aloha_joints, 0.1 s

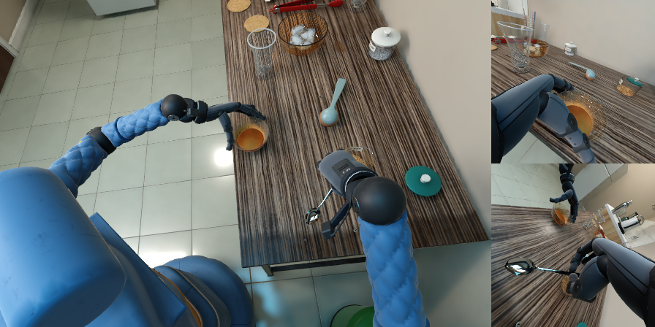R joints 87 47 -40 107 81 -87 -20, 614 -218 138, 24 -11 -96, 41 91 0, 0, tips 17 35 108, 24 51 109, 6 44 65, -13 42 58. L joints 63 39 -42 111 56 -55 69, 640 81 48, 0 -77 -64, -100 0 -1, 96, tips 18 30 111, 29 -107 123, 6 -106 124, -17 -102 121. Torso joints 131. Camera 345 -272 741, 27 37 -89, 64 -76 -13
[1.101, 0.687, -0.727, 1.941, 0.980, -0.957, 1.210, 1.00, 0.018, 0.030, 0.111, 0.029, -0.107, 0.123, 0.006, -0.106, 0.124, -0.017, -0.102, 0.121, 1.525, 0.812, -0.705, 1.868, 1.405, -1.519, -0.341, 0.00, 0.017, 0.035, 0.108, 0.024, 0.051, 0.109, 0.006, 0.044, 0.065, -0.013, 0.042, 0.058, 0.131]

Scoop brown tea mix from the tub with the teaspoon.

[1.097, 0.687, -0.729, 1.941, 0.976, -0.954, 1.209, 1.00, 0.016, 0.027, 0.112, 0.029, -0.102, 0.125, 0.006, -0.106, 0.124, -0.018, -0.101, 0.121, 1.559, 0.801, -0.733, 1.840, 1.273, -1.514, -0.267, 0.00, 0.018, 0.038, 0.107, 0.024, 0.048, 0.107, 0.006, 0.045, 0.065, -0.013, 0.042, 0.058, 0.130]
